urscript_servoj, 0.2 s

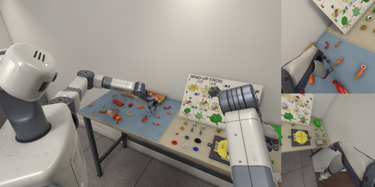R joints 94 31 -67 91 -118 94 -128, 633 -129 288, 0 0 -100, 100 0 0, 96, tips 15 -12 123, 21 106 124, 4 106 125, -13 107 122, -28 104 102. L joints 85 78 -98 99 55 -54 60, 558 488 45, 0 0 -100, -91 -42 0, 9, tips 15 -29 124, 15 -64 125, 6 -44 75, -10 -41 66, -22 -40 59. Torso joints 602. Base. Camera 228 -386 685, 24 85 -48, 96 -29 -3
servoj([1.6322, 0.5480, -1.1695, 1.5808, -2.0616, 1.6375, -2.2268]) # right
rq_move(0) # right
set_thumb([0.015, -0.012, 0.123]) # right
set_index([0.021, 0.106, 0.124]) # right
set_middle([0.004, 0.106, 0.125]) # right
set_ring([-0.013, 0.107, 0.122]) # right
set_little([-0.028, 0.104, 0.102]) # right
servoj([1.4892, 1.3627, -1.7173, 1.7274, 0.9606, -0.9488, 1.0447]) # left
rq_move(230) # left
set_thumb([0.015, -0.029, 0.124]) # left
set_index([0.015, -0.064, 0.125]) # left
set_middle([0.006, -0.044, 0.075]) # left
set_ring([-0.010, -0.041, 0.066]) # left
set_little([-0.022, -0.040, 0.059]) # left
set_torso([0.602])
set_base([0.000, 0.000, 0.0000])

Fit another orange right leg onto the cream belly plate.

servoj([1.6331, 0.5483, -1.1686, 1.5827, -2.0610, 1.6386, -2.2256]) # right
servoj([1.4843, 1.3257, -1.7118, 1.7121, 0.9295, -0.9978, 1.1224]) # left
rq_move(229) # left
set_index([0.015, -0.065, 0.125]) # left
set_ring([-0.010, -0.040, 0.065]) # left
set_little([-0.021, -0.039, 0.059]) # left
set_base([0.000, 0.000, 0.0002])
